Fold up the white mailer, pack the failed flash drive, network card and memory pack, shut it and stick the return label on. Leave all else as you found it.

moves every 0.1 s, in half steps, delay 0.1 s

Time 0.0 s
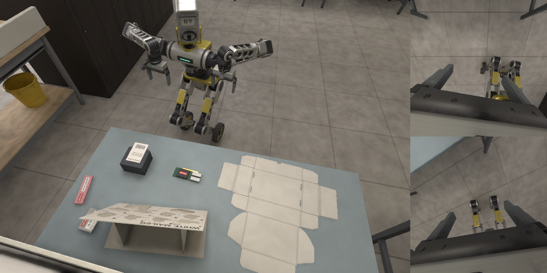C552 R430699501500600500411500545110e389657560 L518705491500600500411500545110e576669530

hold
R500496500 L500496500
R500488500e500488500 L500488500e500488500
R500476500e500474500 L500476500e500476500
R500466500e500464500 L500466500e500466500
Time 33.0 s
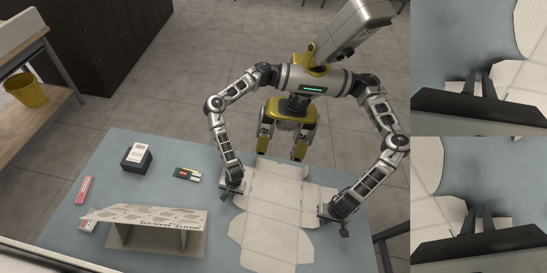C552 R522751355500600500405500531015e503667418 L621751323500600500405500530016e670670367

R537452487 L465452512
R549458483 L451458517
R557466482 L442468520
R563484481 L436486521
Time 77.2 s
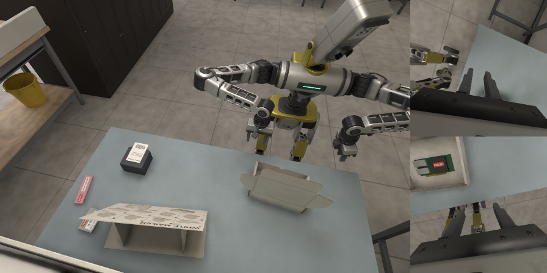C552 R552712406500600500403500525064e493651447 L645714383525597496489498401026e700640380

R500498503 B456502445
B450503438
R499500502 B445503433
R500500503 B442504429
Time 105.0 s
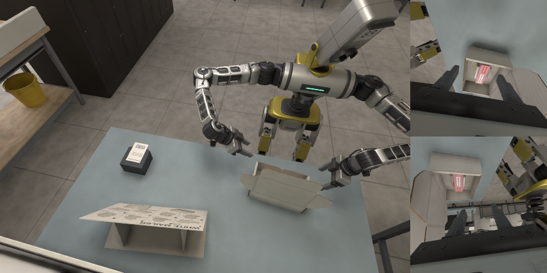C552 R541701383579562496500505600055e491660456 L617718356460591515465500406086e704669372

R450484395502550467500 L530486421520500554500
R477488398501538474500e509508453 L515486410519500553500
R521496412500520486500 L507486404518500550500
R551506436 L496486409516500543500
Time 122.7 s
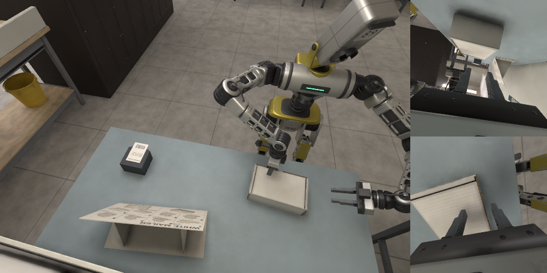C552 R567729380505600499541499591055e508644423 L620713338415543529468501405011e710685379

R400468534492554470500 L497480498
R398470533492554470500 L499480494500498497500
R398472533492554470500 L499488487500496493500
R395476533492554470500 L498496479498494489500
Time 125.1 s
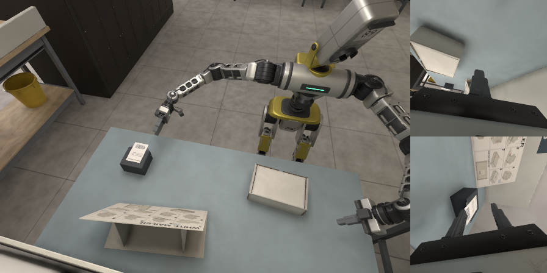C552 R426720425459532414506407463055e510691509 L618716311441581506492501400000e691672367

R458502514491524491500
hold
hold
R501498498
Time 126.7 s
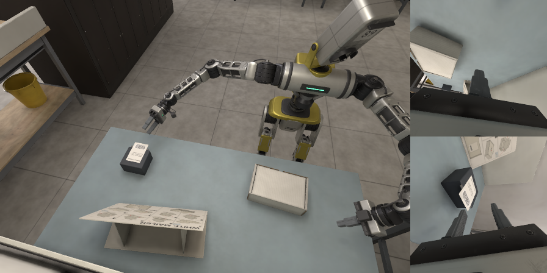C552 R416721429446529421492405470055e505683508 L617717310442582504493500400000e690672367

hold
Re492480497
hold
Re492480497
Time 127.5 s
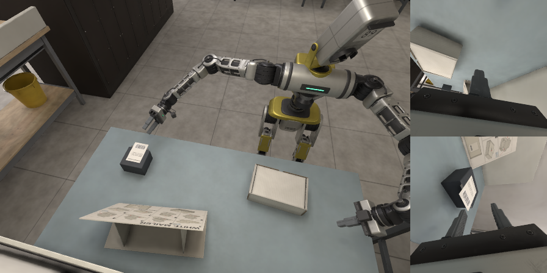C552 R416721429446529421492405470055e502674506 L617717310442582504493500400000e690672367

hold
Re491480491
hold
Re491476489
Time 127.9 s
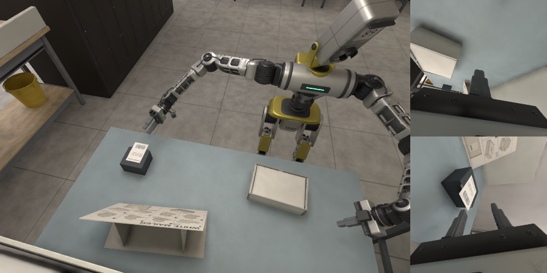C552 R416721429446529421492405470055e501671505 L617717310442582504493500400000e690671367

hold
Re491480489
Re490476486
hold
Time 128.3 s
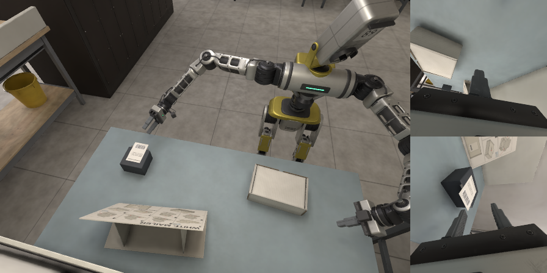C552 R416721429446529421492405470055e499666503 L617717310442582504493500400000e690672367

Re493482490
Re492480484 Le500502500
Re493482485 Le500504500
hold
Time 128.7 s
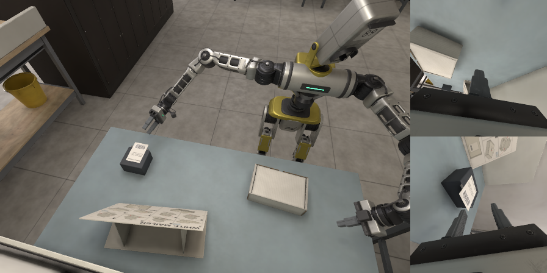C552 R416721429446529421492405470055e497662500 L617717310442582504493500400000e690671367

Re495486487 Le502500501
hold
Re496488485
R496516495494500501477
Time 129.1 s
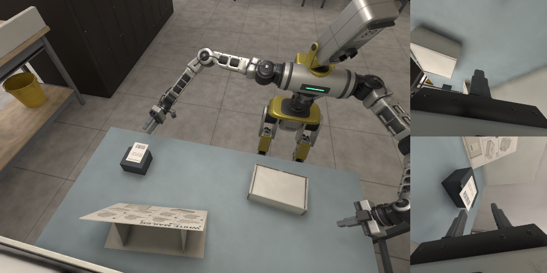C552 R416721429446529421492405470055e496659496 L617717310442582504493500400000e690672367

R493558490482500504500
R484574478475500507500
R473560466480500508500
R470536456485502504500
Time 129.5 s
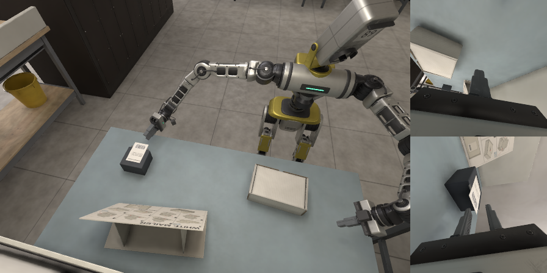C552 R413732425445517418495402483032e492668484 L617717310442582504493500400000e690672367

R471518455490502503500
R478506465
R490502483497500500500
hold
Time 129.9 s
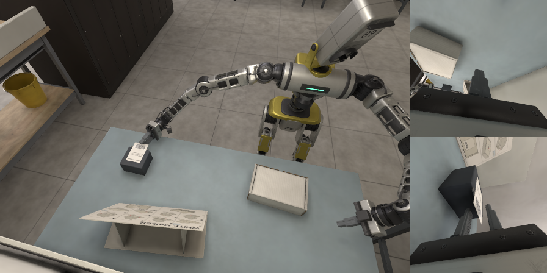C552 R408736417445511417498401489032e493682470 L617717310442582504493500400000e690672367

hold
hold
hold
R498500499500500500468
hold
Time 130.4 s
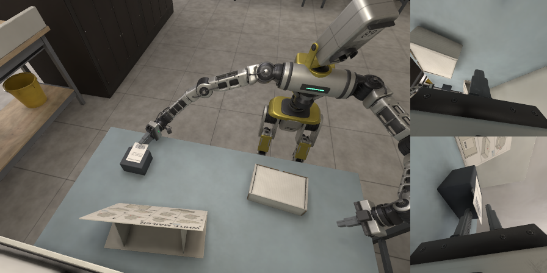C552 R408736417445510417498401490021e493684469 L617717310442582504493500400000e690672367

R500500500
hold
hold
R499492502
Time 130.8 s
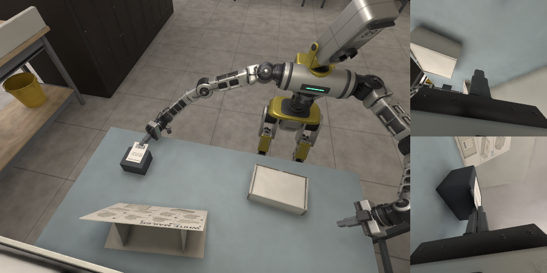C552 R408736417445509417498401490000e493684469 L617717310442582504493500400000e690672367

R499478502503502500500
R498454503506502499500
R501436506510502497500
R504430505512500497500
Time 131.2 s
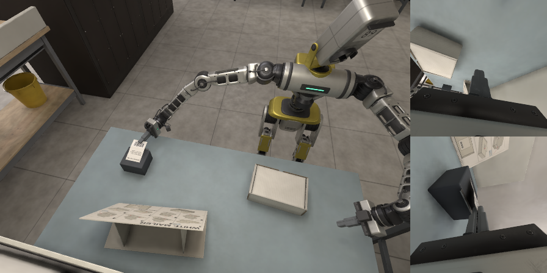C552 R408729417444513418497401487000e492677473 L617717310442582504493500400000e690672367

R505432503512498497500
R502456504508500499500
R500484503
hold
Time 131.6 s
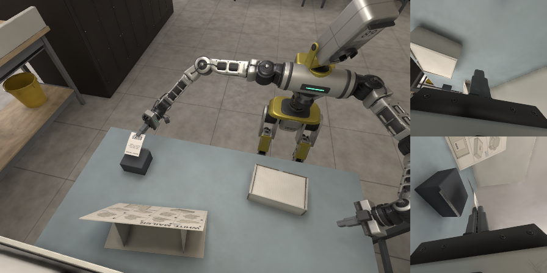C552 R408717418444520420495402479000e493665487 L617717310442582504493500400000e690672367

hold
B499500499
B493500491
R500500500 B480500475
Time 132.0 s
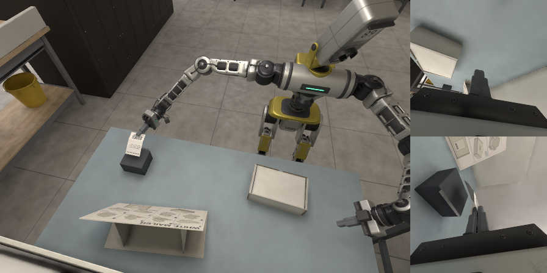C552 R408717419444520420495402480000e493665487 L617717310442582505492500400000e690672367

R498498506 L498498503 B466501458
B457502446
R501498506 B453503441
R502500501 B455503444
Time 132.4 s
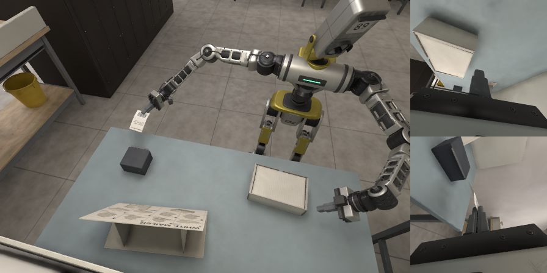C552 R409717464433520428492402481000e500665515 L600717327443582512479500402000e682672372

L500500500 B463502454
B476501469
R499500492 L501502496 B491500487
R498500489 L502504494501498498500
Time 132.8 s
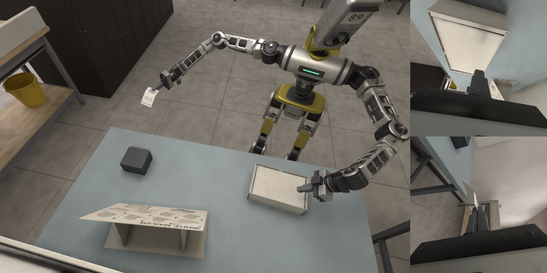C552 R415717505425519437490402482000e514665547 L588716345445582519467500406000e674672380

hold
L500500500500500500500
R500500503
hold
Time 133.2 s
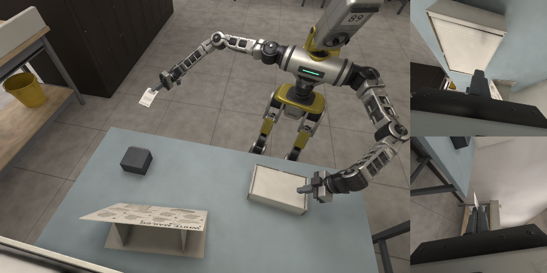C552 R415717502425519437490402482000e514665547 L589717344446582519468500405000e674672380

hold
hold
R524500480 L499500502
R550500457500498500500 L497502500
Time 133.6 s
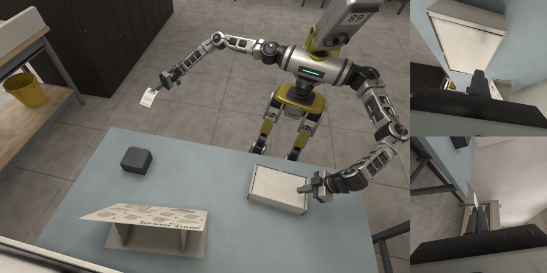C552 R415717502425520437490402482000e514665547 L589717344446582519468500405000e674672380

R572498441 L497502500
R586500428499496502500 L497502500
R592500423 L496502502
R592502423500496500500 L496502502
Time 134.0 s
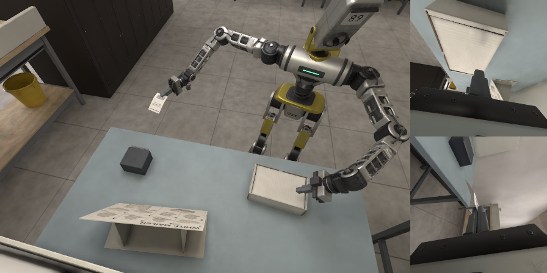C552 R432717488426519435491402482000e519662554 L588717344446582519468500405000e673672380

R592500423500496500500 L496502502
R591502425500496500500 L496502502
R591502425500496500500 L496502502
R592500423500496500500 L496502502
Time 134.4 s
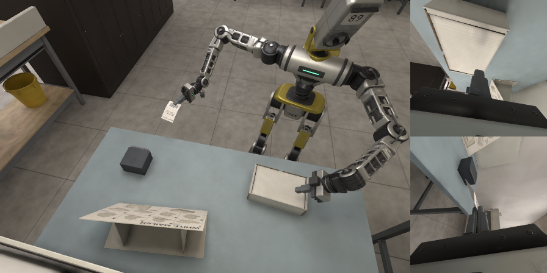C552 R453717471428519433491402482000e520661556 L587718345446582519468500405000e673672380

R590500422500496500500 L494502501
R589500424499496502500 L494502501
R591502425499496502500 L494502501
R591500425 L496502502
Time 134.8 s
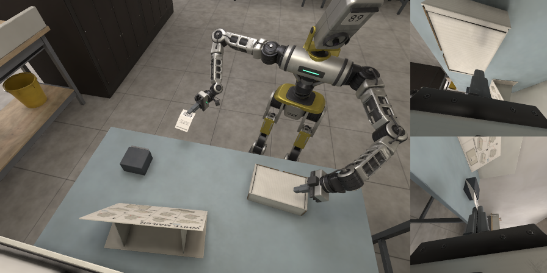C552 R476717452430518431492402483000e514664547 L586718345446582519468500405000e671672380

R591500425500496500500 L495504504
R591500425e468530421 L493504503
R590500422500496500500e471532403 L493504503
R590498422499496502500e477534395 L493504503
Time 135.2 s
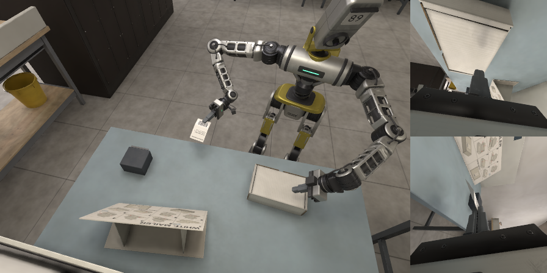C552 R493717437431518430492402482000e509669536 L585719345446582519468500405000e671673380

R591502425e485540394 L492504504
R591500425498498499500e495538386 L490502503
R591502425498496499500 L493502503
R591500425 L494504501
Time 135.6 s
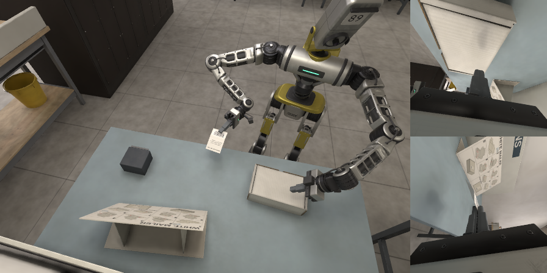C552 R514717420433518428492402483000e506677511 L583720346446582519468500405000e669673380

R591500425500496500500 L494504501
R592500423 L493504503
R591500425499496502500e550528393 L493502503
R592500426e558524399 L496502502
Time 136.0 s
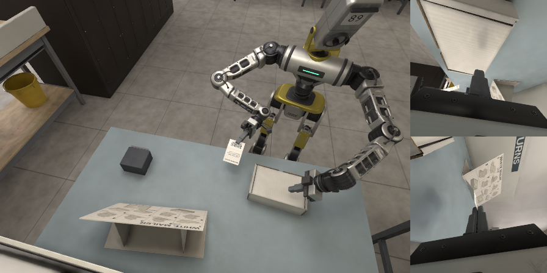C552 R534717403434517427493402483000e512686486 L581720347446582519468500405000e668673380

R592500423500496500500 L496502502
R594500424498496499500 L496504502
R592500426498496499500 L496504502
R591502428500496500500e583526439 L496502502
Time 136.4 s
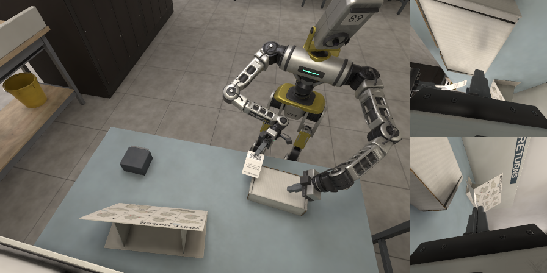C552 R554717386436516425494402484000e527692465 L580721347446582519468500405000e668674381

R584508435500496500500e580522449
R574520445 L497502500
R561530460 L496502502
R545534475500498500500 L496502502
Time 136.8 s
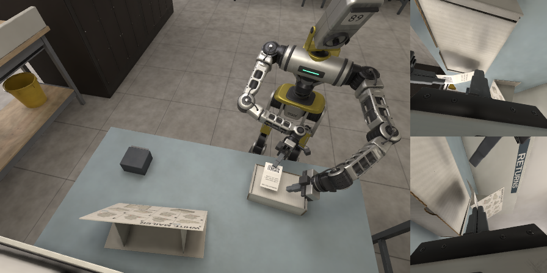C552 R572720372437516424494402484000e545697453 L580721347446582519468500405000e667674381

R523522489
hold
R500500500
hold
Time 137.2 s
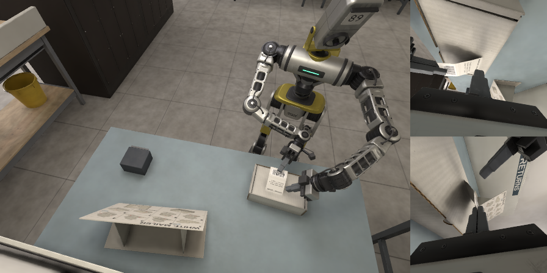C552 R576724370437516424494402483000e552699451 L579721347446582519468500405000e667674381

R500502500 L496502502
R498516499 L475512507
R498530499 L453522513
R498532499500498500500 L450532516
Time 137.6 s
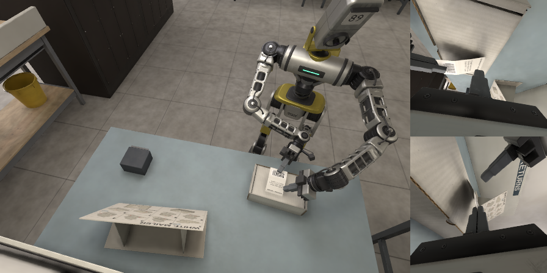C552 R576727370437516424494402483000e552700451 L576723349446582519468500405000e665674381

R498530499 L458538514
R498518499 L474538509
L488536503
L496528502
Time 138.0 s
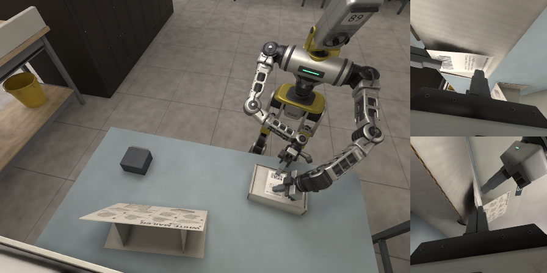C552 R576732370438516423495402484000e554702452 L568731351446582519468500405000e655678384

L497520500
L501512498
L501510498
L501510498498500499500
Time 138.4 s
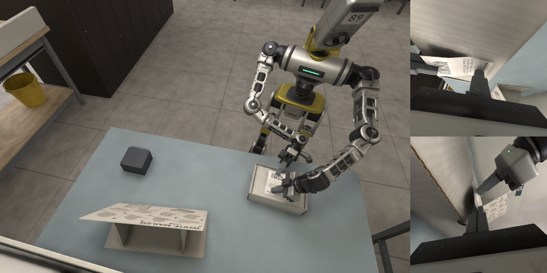C552 R576732370438516423494402484000e554702452 L567734351445582519468500405000e654680384

hold
hold
R502500501500500500514
hold
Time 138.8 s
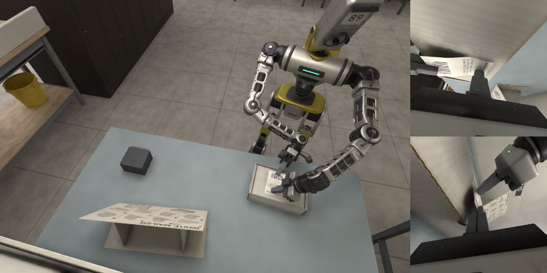C552 R576732370438516423494402484005e554702452 L567734351445582518467499405000e654680384

hold
hold
R500502503
R499500519
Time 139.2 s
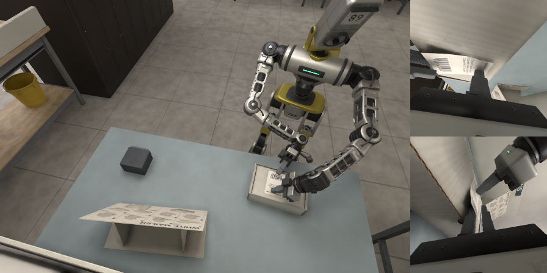C552 R576731370438516423494402484014e554702452 L567734351445582518467499405000e654680384

R495498538e476498510
R479494546500496500500
R460490545500490500500
R445486542500488500500
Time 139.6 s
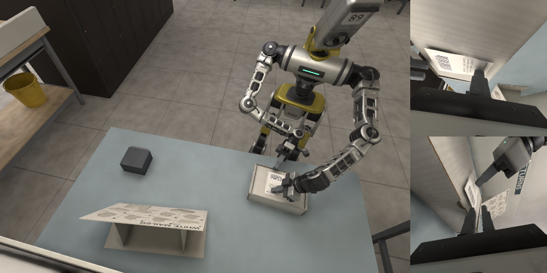C552 R573730379440516421495402483014e548702455 L567734351445582518467499405000e654680384

R435482539500488500500 L500508500
R423480536502488501500e412460555 L500498500
R412478533502488501500e411450562 L502488501
R406476531503488500500 L507480517
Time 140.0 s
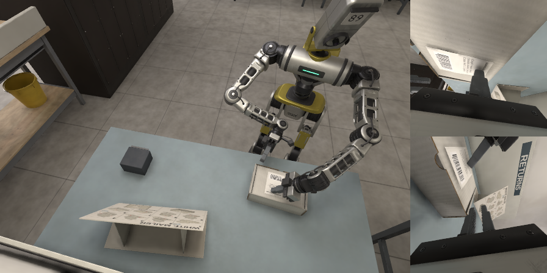C552 R558726387448517416497402482014e529696466 L567734351446582518467500405000e654679384

R406474531503490500500 L513482537
R417476527503492500500 L516494543
R436482521503494500500 L514508542
R465492512 L510520527
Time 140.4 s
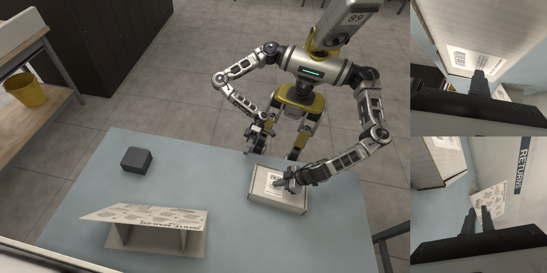C552 R539721394455519413498402480014e513685483 L570731359446582518468499405000e663678382

L503524510
R498502499500500500500 L500518500
L498510499
hold
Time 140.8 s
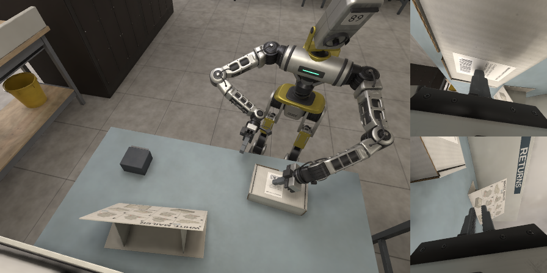C552 R536720395456519412498402480014e510683488 L571734361445582518468499405000e665680382

L500508500
L500498500
R500500500 L500486503
L506478516
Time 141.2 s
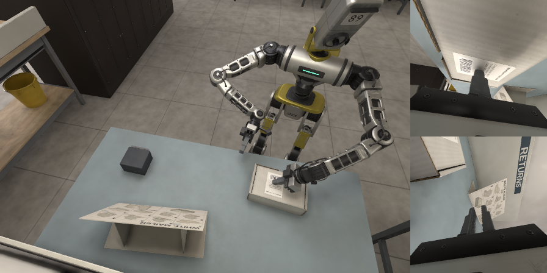C552 R536721395455519413498402479014e510683488 L571734362446582518468500405000e665680382

L513480534
L514496542
L514510539
L508520523
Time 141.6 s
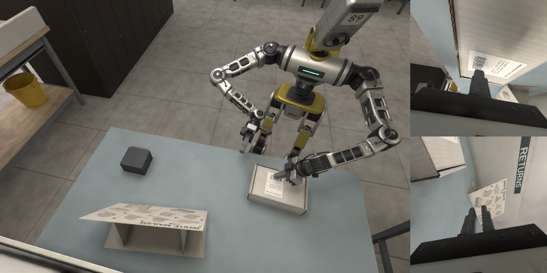C552 R536720395455519413498402479014e510683488 L574732370446582518468499405000e672679381

L503524507
L499520502
L499512502
hold
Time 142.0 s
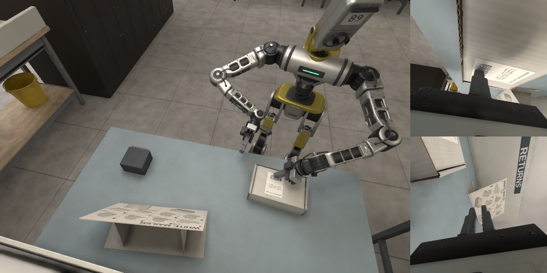C552 R536720395455519413498402480014e510683488 L574735371445582518468499405000e672680382

L499506502
L499484502
L499462502
L500464500
hold
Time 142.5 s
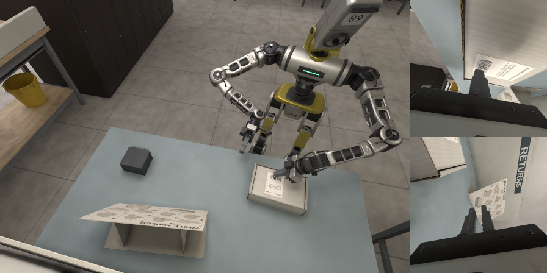C552 R536720395455519413498402479014e510683488 L574730371446582518468499405000e673678381

hold
hold
R485496507500500500536 L524468490502500501540
R468492514 L553440481502498501540
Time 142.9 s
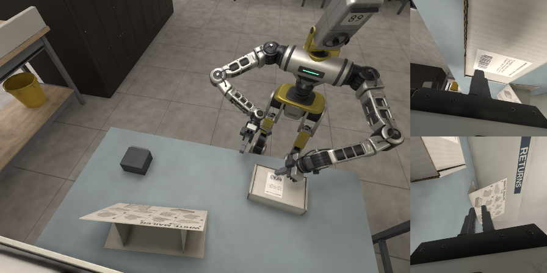C552 R536720395456519413498402479014e510683488 L575729371446582519467500405000e673678381

R456488520 L579440473500498500540e572466500
R451486524 L597454468500500500511e580472505
R451486524 L604460464
R454486523 L603462466
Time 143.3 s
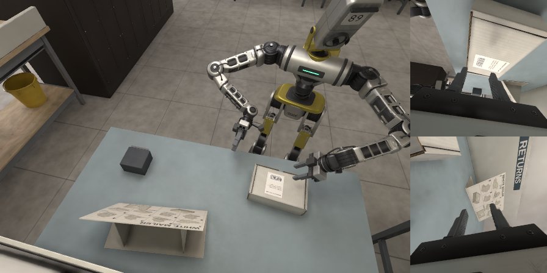C552 R526718400456520413498402479050e507679496 L593716364445582518469500405050e688671381

R460488518 L591464469
R471492513 L573472476
R484496508 L541486487
L512496497
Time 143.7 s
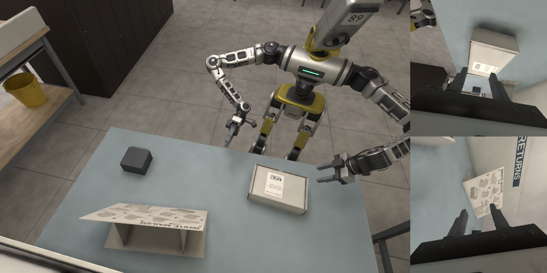C552 R518715403456519413498402479050e505675505 L612709358445582518469500405050e703669385

hold
hold
hold
hold
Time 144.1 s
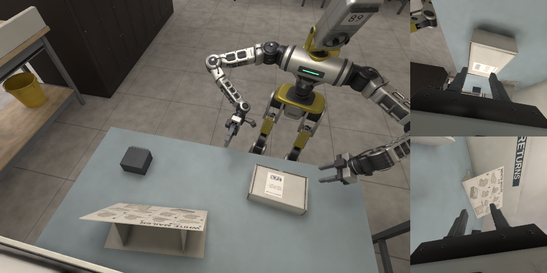C552 R518715403456519413498402479050e505675506 L612709358445582518468500405050e704668385

hold
hold
hold
hold
